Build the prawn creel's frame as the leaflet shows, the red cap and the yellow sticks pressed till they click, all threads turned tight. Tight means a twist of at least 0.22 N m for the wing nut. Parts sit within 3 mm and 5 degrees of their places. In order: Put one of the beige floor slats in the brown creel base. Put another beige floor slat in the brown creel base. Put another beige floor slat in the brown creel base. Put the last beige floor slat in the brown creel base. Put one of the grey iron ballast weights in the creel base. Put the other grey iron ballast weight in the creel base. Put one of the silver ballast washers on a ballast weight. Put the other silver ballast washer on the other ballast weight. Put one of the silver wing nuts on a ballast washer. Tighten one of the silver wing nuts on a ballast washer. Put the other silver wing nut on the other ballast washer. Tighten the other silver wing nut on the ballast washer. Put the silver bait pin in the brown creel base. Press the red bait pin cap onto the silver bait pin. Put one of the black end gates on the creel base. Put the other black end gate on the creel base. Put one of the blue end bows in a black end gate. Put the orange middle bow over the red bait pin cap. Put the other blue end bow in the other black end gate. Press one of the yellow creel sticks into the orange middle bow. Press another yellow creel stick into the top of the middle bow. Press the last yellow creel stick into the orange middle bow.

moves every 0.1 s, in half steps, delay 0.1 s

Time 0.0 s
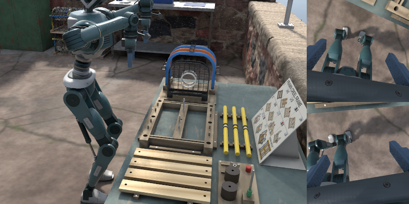C525 R477626631499600500497500400110e421584583 L492617716500600500496500400110e491577790

hold
R500506500 L500506500
R500518500e500518500 L500518500e500518500
R500530500e500532500 L500532500e500532500
R500532500e500534500 L500532500e499536498
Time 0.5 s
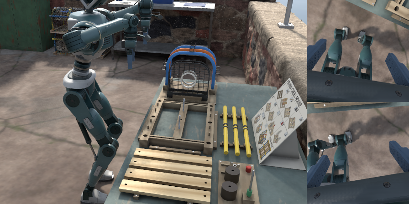C525 R477630631499600500497500400110e421588583 L492621716500600500496500400110e491581790

R500522500e500522500 L500520500e499522498
hold
hold
hold
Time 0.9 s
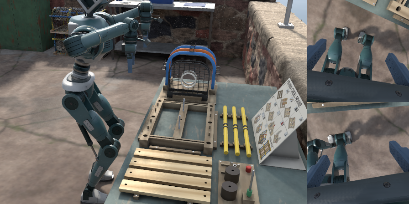C525 R477632631499600500497500400110e421591583 L492624716500600500496500400110e491583790

hold
hold
B501498500
B502494501
B504490501
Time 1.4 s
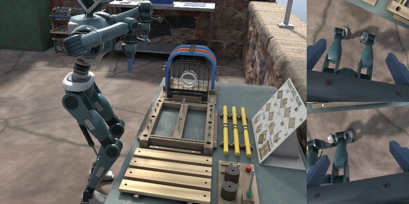C525 R477632630499600500497500400110e421591582 L493624715500600500496500400110e491583789

B505485502
B507481502
B509477502
B510473503
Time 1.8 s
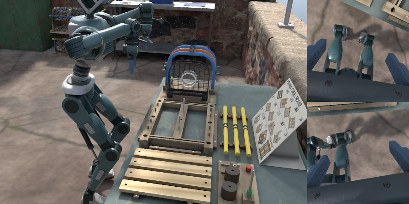C525 R480632622499600500497500400110e425591575 L495624708500600500497500400110e493583782

B511470503
B512468504
B513466504
B513464504
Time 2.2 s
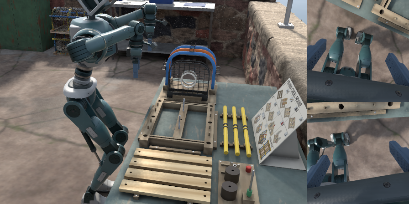C525 R486632609499600500499500400110e431591561 L500624695500600500498500400110e497583769

B514463504
B514462504
B514462504
B514462504
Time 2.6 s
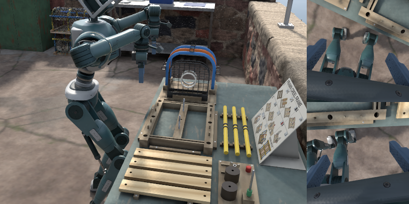C525 R493632594499600500500500400110e438591545 L506624680500600500499500400110e502583754

B514464504
B513465504
B512467504
B511469503
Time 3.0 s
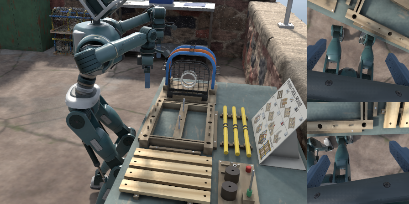C525 R500632579499600500501500400110e446591530 L512624665500600500501500400110e507583739

B511472503
B509476503
B508480502
B506483502
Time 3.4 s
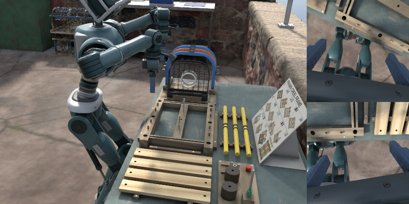C525 R505632569499600500502500400110e451591519 L516624655500600500501500400110e511583729

B505487501
B503492501
hold
hold
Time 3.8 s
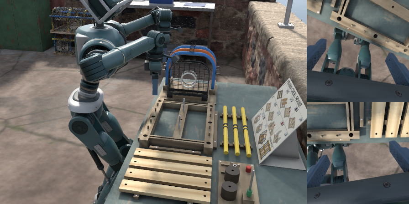C525 R507632566499600500502500400110e453591515 L518624652500600500502500400110e512583726

hold
hold
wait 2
R500500503503502500500
R499502508506506500500
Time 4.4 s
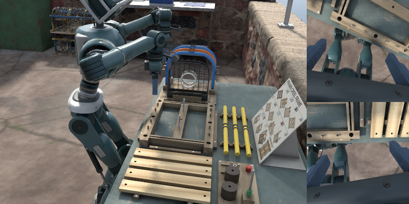C525 R507632566499600500502500400110e453591516 L518624652500600500502500400110e512583726

R499502514510510502500
R497504521514514504500e496502498
R498504528519520504500e492498499
R497502534524526506500e490502498
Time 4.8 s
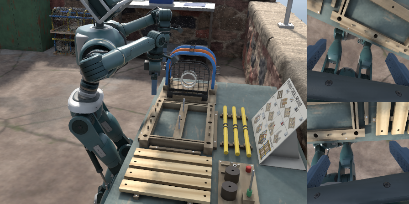C525 R506633570498600509493509401110e452591515 L518624652500600500502500400110e512583726

R498498541528530508500e492508496
R500496547533534511500e492510496
R501492551539540515500e489512496
R503484556541546518500e489514496
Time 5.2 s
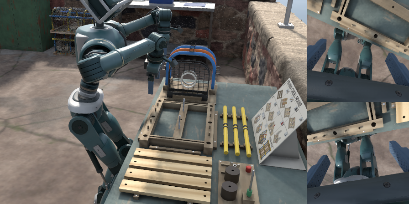C525 R506633579496595531469528409110e450593515 L518624652500600500502500400110e512583726

R506476560545550522500e489514496
R512470561549554530500e490510498
R519462560551556535500e492514496
R527452556556560542500e492518496
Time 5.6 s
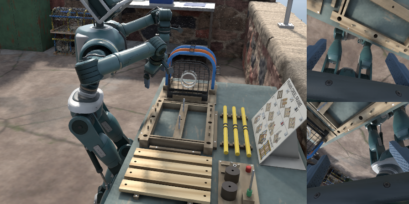C525 R508627592497578562432544442110e448595514 L518624652500600500502500400110e512583726

R536442548560562549500e492518496
R545436538561562556500e495518497
R555434527564562563500e495520497
R565432515568562571500e495518497
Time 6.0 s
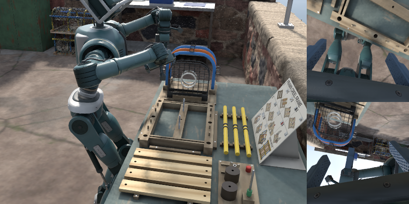C525 R516615601509545589403524498110e447599514 L518624652500600500502500400110e512583726

R574434500570560577500e497518497
R582442483574556581500e500520497
R588454468578554586500e500518497
R595470454580552592500e502518496
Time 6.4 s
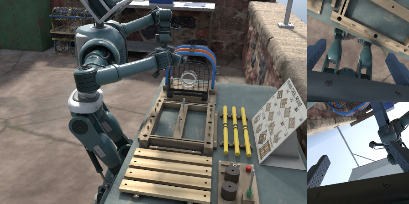C525 R533601600536508593417458536110e447603513 L518624652500600500502500400110e512583726

R596488443583548595500e506516498
R593510434586546595500e509514498
R591532428586544595500e510514499
R584552426583544589500e513514500
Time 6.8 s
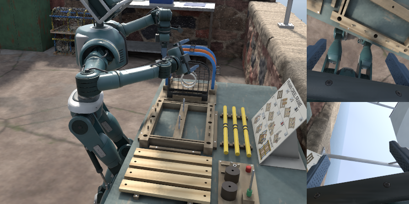C525 R553601587568492573480402508110e449606513 L518624652500600500502500400110e512583726

R577568430575546583500e518516500
R570584441560546577500e528520502
R558590454543544569500e538510505 Le499498498
R542598467530540566500e542504503
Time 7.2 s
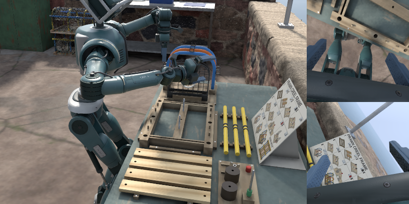C525 R568616574589509546531415457110e454610514 L518624652500600500502500400110e512583726

R533610464526544575500e546496508 Le499500498
R513620463526544580500e545492507
R491614455525546579500e535486507 Le499498498
R474598451525548573500e525486508
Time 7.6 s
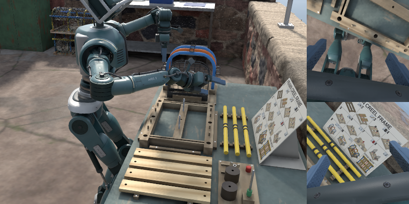C525 R573638566584548525550447431110e462608515 L518624652500600500502500400110e512583726

R462582449524550566500e519486504 Le499498498
R451572452522550563500e516484507
R445558457518548558500e515488506
R439546462514548554500e512486505
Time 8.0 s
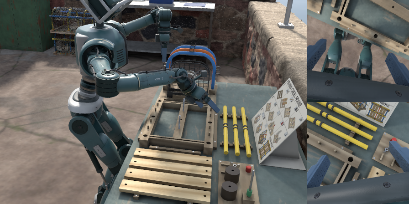C525 R564655556559580509536483408110e465605516 L518624652500600500502500400110e512583726

R439534468511544551500e512484505
R440524472509540545500e508486504
R444518477505536540500e508488504
R448510481504532536500e510484505
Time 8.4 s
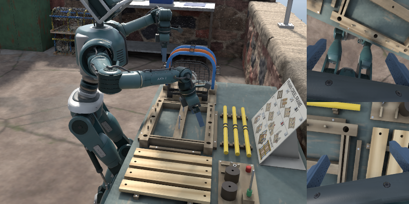C525 R551662549529596502508500400110e467603517 L518624652500600500502500400110e512582726

R453504485503528531500
R458500488502524527500
R467500492500520521500
R475498492500514516500
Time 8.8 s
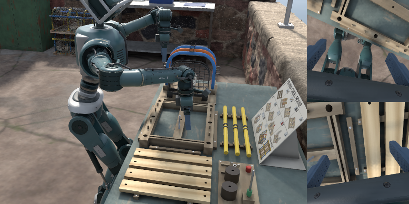C525 R541662546507600500487501401110e468601517 L518624652500600500502500400110e512583726

R482498494502510512500e501490502
R490498498501506507500
hold
hold
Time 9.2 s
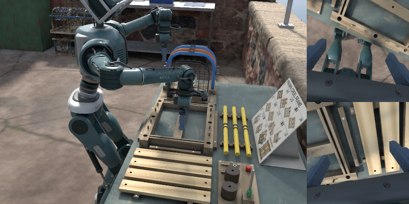C525 R538662545500600500481500402110e468600517 L518624652500600500502500400110e512583726

hold
R499508496500500500493 L500498513
R497516490500500500473 L503498529500498500500
R493528482 L505496556500494500500
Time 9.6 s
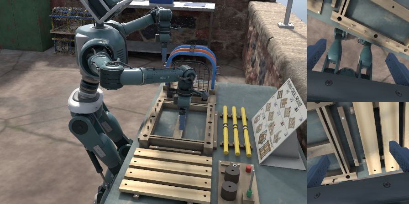C525 R538663545500600500481500402100e468600517 L518624654500600500502500400110e511583729

R493538477500498500474 L509494579500492500500
R493538477 L511494596500492500500e462506582
R493532480500500500487 L513494605500492500500e447498589
R496522485 L512492607500492500500e442502586
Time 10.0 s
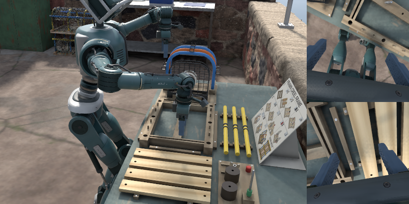C525 R536670540500600500482500402066e466603516 L520623671500600500507500400110e503584746

R498514491 L511492606501492502500e445514578
R499506496 L511494606501490502500e444520571
L512494607500490500500e442522565
L512494607500490500500e436510557
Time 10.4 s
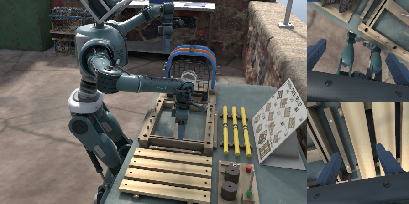C525 R536673538500600500481500402065e465603516 L523621694500600500514500401110e490588762

L512494607502490499500e435506550
L511494606503492500500e440512543
L511492606501492502500e447518537
L512494600500492500500e454518529
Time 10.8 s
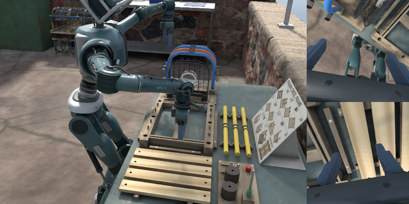C525 R536673538500600500481500402065e465603516 L525620717500600500521500402110e477591772

L511494590502492499500
L508494574502492499500
L507496557500494500500
L505500540
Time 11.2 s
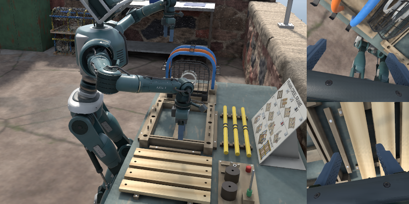C525 R536673538500600500481500402065e465603516 L528618735500600500526500404110e470594776

L504500523
L501498510
L500498503
hold
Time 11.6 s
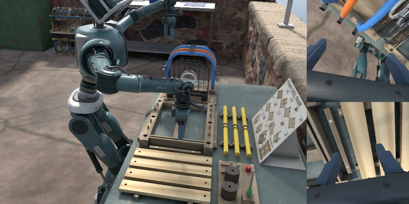C525 R536673538500600500481500402065e465603516 L528618740500600500527500404110e469594776

hold
R499512498
R497526500
R496550498
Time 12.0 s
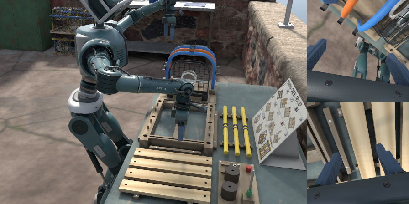C525 R535676538500600500481500402065e465604516 L528618740500600500527500404110e469594776

R496570498 L500500500500498500500
R496578498
R499576498
R502562499
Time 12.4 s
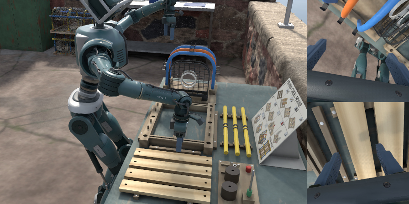C525 R534691538499600500481500402065e469606517 L528618740500600500528500404110e469594776

R500550500e511520504 Le500498500
R500540500
R500534500
R503524500
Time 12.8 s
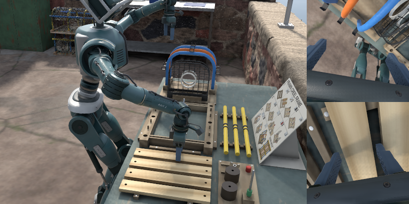C525 R534701538500600500481500402065e472609518 L528618740500600500528500404110e469594776

R500518500
R500510500
hold
R500500500
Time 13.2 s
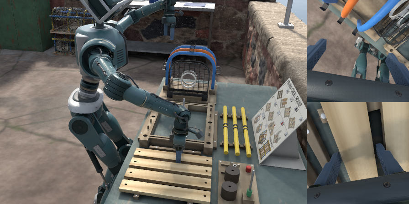C525 R534703538500600500481500402065e473610518 L528618740500600500528500404110e469594776

R500500500499500498460
R500500500499500498460
R500500500500500500460
R500498500500500500490
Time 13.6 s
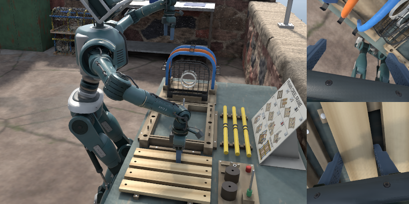C525 R534703538500600499481500402055e472610518 L528618740500600500528500404110e469594776

R500500500500500500490
R500500500500500500490
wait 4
R500486500
R500470500
R498442501 L500500500
